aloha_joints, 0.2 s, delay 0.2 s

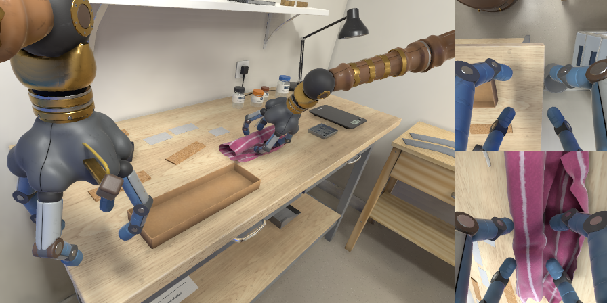R joints 68 58 -124 104 14 -54 -65, 659 -279 939, 56 0 -83, -59 71 -39, 76, tips 0 -47 179, 51 -1 179, -1 49 179, -47 0 179. L joints 79 65 -114 122 56 -85 4, 484 332 1048, 0 0 -100, -70 72 0, 80, tips 0 50 179, 49 0 179, 0 -50 179, -50 0 179. Torso joints 618. Base. Camera 161 407 1367, 59 -63 -51, -68 -72 10
[1.384, 1.133, -1.993, 2.138, 0.977, -1.482, 0.078, 0.41, 0.000, 0.050, 0.179, 0.049, 0.000, 0.179, 0.000, -0.050, 0.179, -0.050, 0.000, 0.179, 1.189, 1.011, -2.171, 1.820, 0.241, -0.939, -1.133, 0.39, 0.000, -0.047, 0.179, 0.051, -0.001, 0.179, -0.001, 0.049, 0.179, -0.047, 0.000, 0.179, 0.618, 0.000, 0.000, 0.000]

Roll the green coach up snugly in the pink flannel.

[1.384, 1.133, -1.993, 2.138, 0.977, -1.482, 0.078, 0.41, 0.000, 0.050, 0.179, 0.049, 0.000, 0.179, 0.000, -0.050, 0.179, -0.050, 0.000, 0.179, 1.095, 1.122, -2.128, 1.830, 0.606, -1.034, -1.226, 0.28, 0.000, -0.038, 0.176, 0.035, 0.000, 0.175, 0.000, 0.035, 0.175, -0.034, 0.000, 0.176, 0.618, 0.000, 0.000, 0.001]
